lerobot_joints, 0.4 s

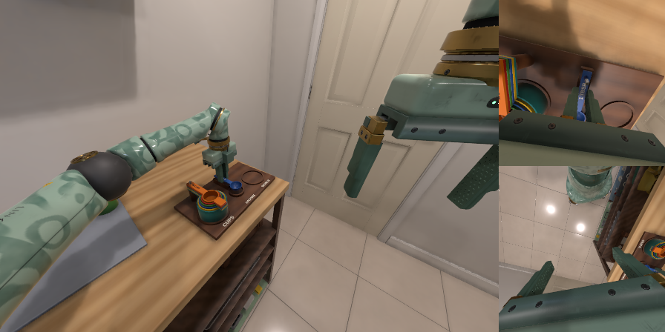R joints 145 39 -90 112 -95 127 -148, 384 -150 278, 0 0 -100, 0 100 0, 110. L joints 100 20 -77 56 -140 121 57, 658 178 53, 0 -1 -100, 89 -45 0, 14. Torso joints 221. Base. Camera 207 14 413, 82 13 -55, 15 -99 0
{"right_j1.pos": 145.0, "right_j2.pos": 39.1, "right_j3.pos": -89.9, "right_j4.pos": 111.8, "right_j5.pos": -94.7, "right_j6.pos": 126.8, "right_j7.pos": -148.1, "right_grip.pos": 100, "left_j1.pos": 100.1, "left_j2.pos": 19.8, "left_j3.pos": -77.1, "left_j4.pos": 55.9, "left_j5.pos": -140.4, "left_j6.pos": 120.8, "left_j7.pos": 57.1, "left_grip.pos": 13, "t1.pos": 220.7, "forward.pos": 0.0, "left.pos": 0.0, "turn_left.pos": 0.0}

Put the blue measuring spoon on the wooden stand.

{"right_j1.pos": 145.0, "right_j2.pos": 39.1, "right_j3.pos": -89.9, "right_j4.pos": 111.8, "right_j5.pos": -94.7, "right_j6.pos": 126.8, "right_j7.pos": -148.1, "right_grip.pos": 100, "left_j1.pos": 99.5, "left_j2.pos": 19.8, "left_j3.pos": -76.9, "left_j4.pos": 56.1, "left_j5.pos": -140.5, "left_j6.pos": 120.2, "left_j7.pos": 57.5, "left_grip.pos": 0, "t1.pos": 220.7, "forward.pos": 0.2, "left.pos": -0.1, "turn_left.pos": 0.0}
